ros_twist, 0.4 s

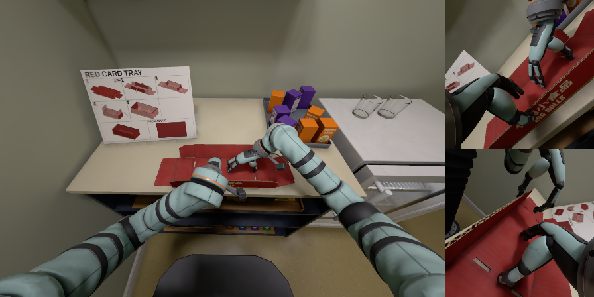R 454 -68 13, 1 3 -100, 0 100 3, 81, tips 14 -8 102, 18 89 104, 2 89 105. L 404 27 62, 15 1 -99, -99 -2 -16, 41, tips 13 -11 105, 18 -65 106, 3 -65 105. Base. Head 1 42. Camera 143 1 505, 65 1 -76, 2 -100 0

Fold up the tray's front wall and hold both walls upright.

right_twist: {linear: {x: 0.000, y: 0.000, z: 0.000}, angular: {x: 0.00, y: 0.00, z: 0.00}}
right_gripper: {position: 0.070}
right_thumb: {thumb_x: -0.005, thumb_y: 0.001, thumb_z: -0.002}
right_index: {index_x: 0.000, index_y: 0.000, index_z: 0.000}
right_middle: {middle_x: 0.000, middle_y: 0.000, middle_z: 0.000}
left_twist: {linear: {x: 0.041, y: -0.001, z: -0.011}, angular: {x: -0.01, y: 0.24, z: 0.01}}
left_gripper: {position: 0.023}
left_thumb: {thumb_x: 0.000, thumb_y: -0.005, thumb_z: 0.000}
left_index: {index_x: 0.000, index_y: 0.000, index_z: 0.000}
left_middle: {middle_x: 0.000, middle_y: 0.000, middle_z: 0.000}
cmd_vel: {linear: {x: 0.000, y: 0.000}, angular: {z: 0.000}}
head: {pan: 0.00, tilt: 0.00}
